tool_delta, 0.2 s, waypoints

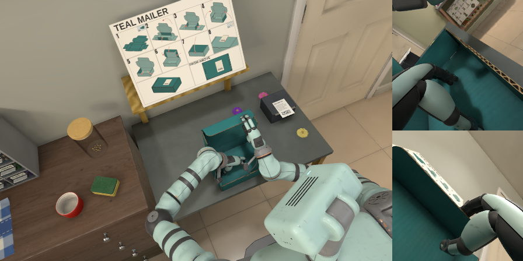R 75 905 604, -38 15 91, -6 -99 14, 41, tips 12 13 104, 18 66 106, 4 67 106. L 30 1103 503, 2 100 2, -91 3 -41, 81, tips 13 9 103, 17 -87 105, 3 -90 105. Base. Camera 1876, -10 84 54, 99 12 0

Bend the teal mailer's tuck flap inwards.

R498489502507500500484t500500500i500494499m500495499 L501502510499501500500t500500500i500498500m500501500 B500500500
